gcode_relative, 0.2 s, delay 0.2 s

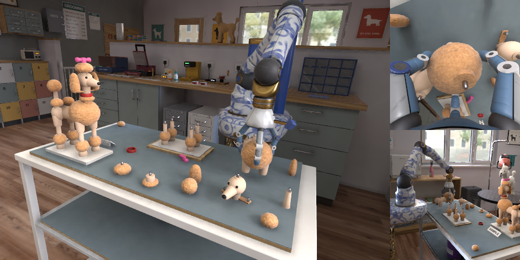R 485 161 101, 0 1 -100, 71 -71 0, 92, tips 0 -55 146, 48 28 147, -44 27 146. Base. Camera 1176 278 385, -86 -42 -31, -45 89 5

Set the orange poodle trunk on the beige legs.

G91 G1 X-7.0 Y-22.2 Z26.3 A-0.1 B0.2 C8.0 S77.1
